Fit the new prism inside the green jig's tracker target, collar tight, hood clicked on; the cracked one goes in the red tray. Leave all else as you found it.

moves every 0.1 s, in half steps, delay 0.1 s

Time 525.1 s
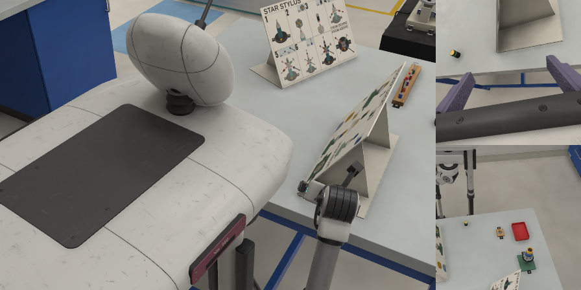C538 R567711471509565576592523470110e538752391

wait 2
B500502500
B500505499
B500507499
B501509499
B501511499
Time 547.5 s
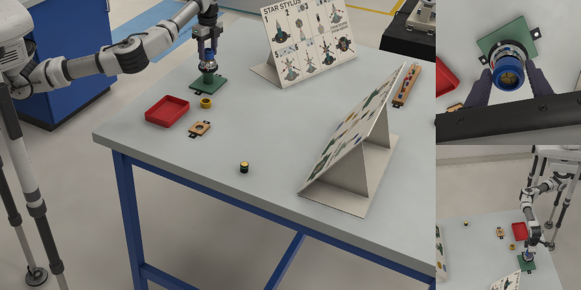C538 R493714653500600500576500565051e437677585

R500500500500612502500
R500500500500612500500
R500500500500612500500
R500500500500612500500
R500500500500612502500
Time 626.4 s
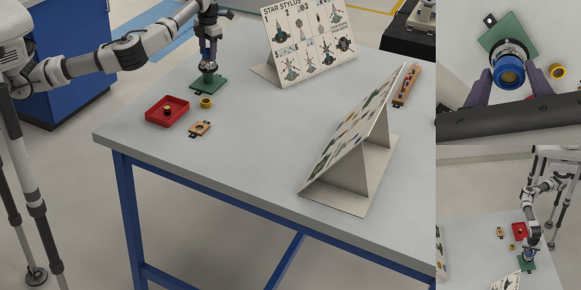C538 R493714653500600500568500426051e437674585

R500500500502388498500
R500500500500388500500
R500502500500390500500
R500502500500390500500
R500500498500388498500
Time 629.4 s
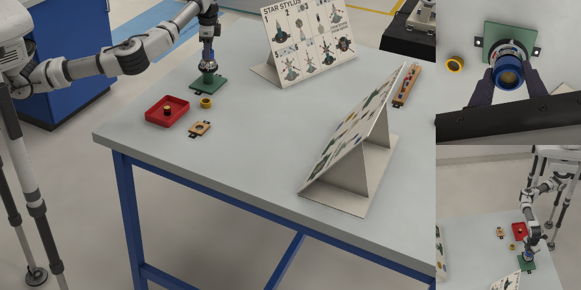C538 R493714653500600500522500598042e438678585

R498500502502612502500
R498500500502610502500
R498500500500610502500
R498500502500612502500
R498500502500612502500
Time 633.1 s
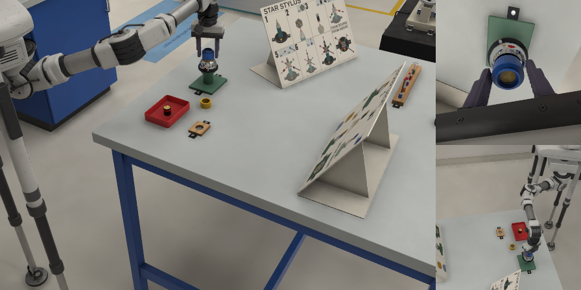C538 R493714653500600500400500503052e435670585

R500502500500388498500
R500502500500390498500
R500500500500390498500
R500500498500388500500
R500500498500388500500
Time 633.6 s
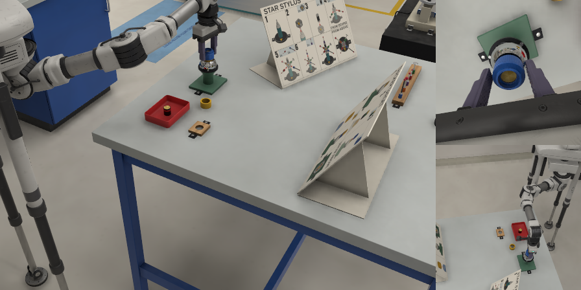C538 R493714653500600500445500417052e436672585

R500500500500388498500
R500500500500388498500
R500500500500390498500
R500500500500390498500
R500500500500388500500
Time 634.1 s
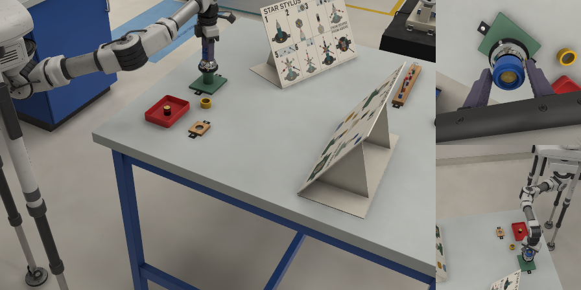C538 R493714653500600500542500409052e437674585

R500500500500388500500
R500502502500388498500
R500500500500390498500
R500500500500390500500
R500500500500388500500
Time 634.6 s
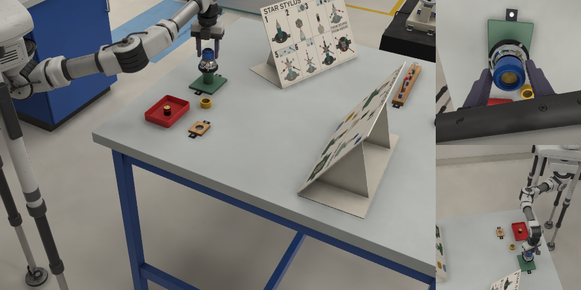C538 R493714653500600500598500479052e437676585

R500500500500388500500
R500500500500388498500
R500500500500390498500
R500500500500390500500
R500500500500388500500
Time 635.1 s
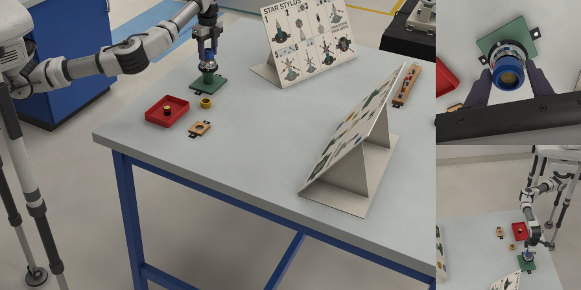C538 R493714653500600500562500579052e437677585

R500502500500388500500
R500500500500388498500
R500500500500388498500
R500500500500400500500
R500500500500440500500
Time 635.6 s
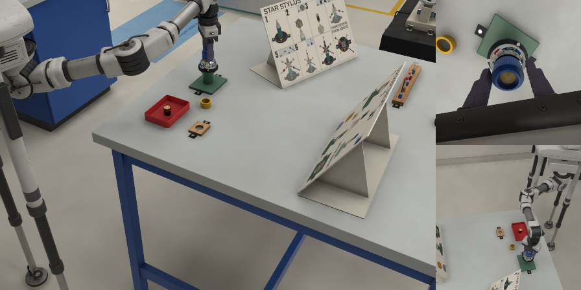C538 R493714653500600500465500594052e438678585

R500500500500478500500
hold
hold
R500500500500500500460
R500500500500500500460
R500500500500500500460
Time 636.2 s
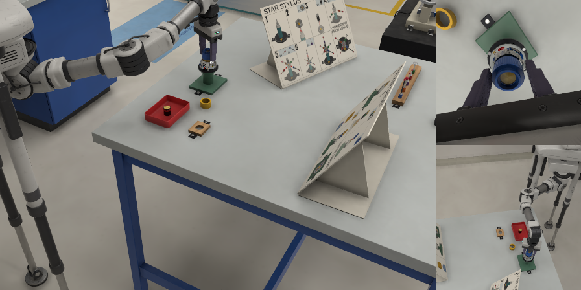C538 R493714653500600500441500581052e438678585

hold
R498500502500500500460
R498500502500500500490
R498500502500510500490
R498500502500548500490
R498500502500586500500
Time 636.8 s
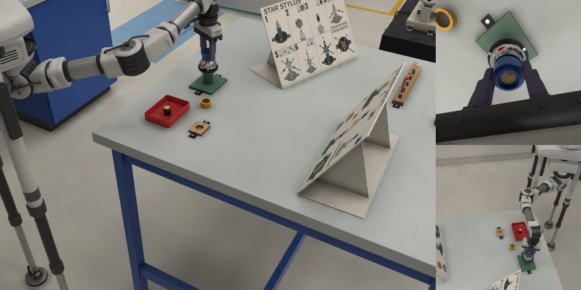C538 R493714653500600500443500582042e438678585

R498500502500604502500e500504502
R498500502500608502500
R498500502500610502500
R498500502500610500500
R498500502500608502500
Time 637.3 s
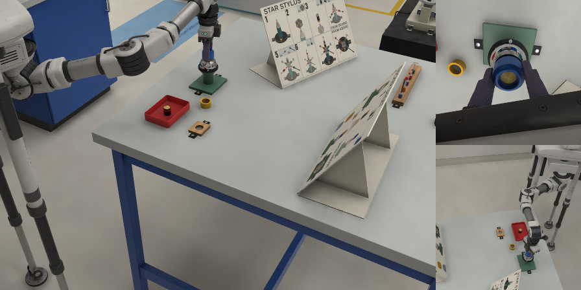C538 R493714653500600500528500596042e438678585

R498500502500608502500
R498500502500608502500
R498500502500608502500
R498500502500608502500
R498498502500608502500
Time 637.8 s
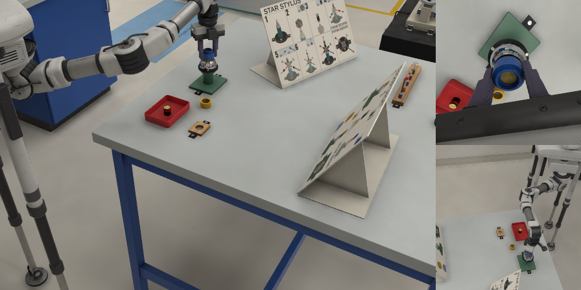C538 R493714653500600500595500530042e437677585

R498498502500608502500
R498498502500608502500
R498498502502608502500
R498498502502608502500
R498498502502608502500
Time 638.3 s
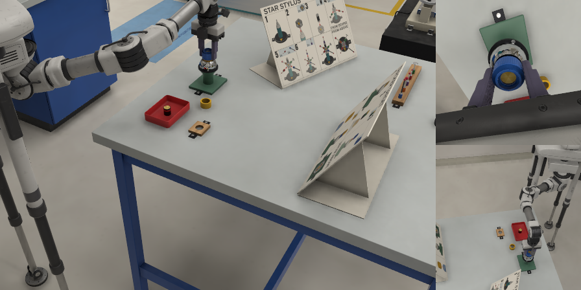C538 R493715653500600500578499438042e437675585

R498498502502608502500
R498498502502608502500
R498498502502606502500
R498498502502592502500
R498498502502576502500e502504500
